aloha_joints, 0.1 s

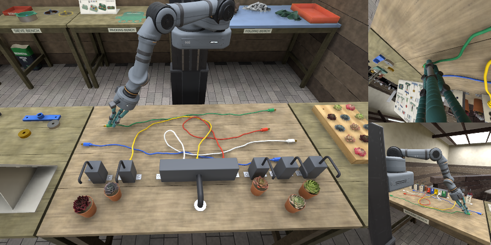R joints -45 102 80 77 -132 18 -128, 431 -401 44, 11 -56 -82, -16 80 -57, 12. Torso joints 911. Base. Camera 1082 -66 719, -69 2 -72, 3 100 0
[-0.789, 1.780, 1.391, 1.341, -2.300, 0.313, -2.235, 0.10, 0.911, 0.000, 0.000, 0.000]

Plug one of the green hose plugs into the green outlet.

[-0.784, 1.774, 1.378, 1.353, -2.294, 0.314, -2.241, 0.00, 0.911, 0.000, 0.000, 0.000]
